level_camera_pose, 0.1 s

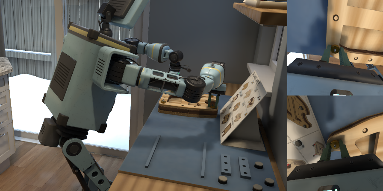R 408 557 1505, 0 100 0, -97 0 24, 27. L 216 557 1754, 0 100 0, -31 0 -95, 27. Base. Camera 638, 2 33 94, 100 -5 0
R602639626500600500403500524027 L554639689500600500469500405027 B500500500

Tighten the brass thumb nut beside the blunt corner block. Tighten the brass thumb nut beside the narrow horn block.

R602639626500600500403500524022 L554639689500600500469500405022
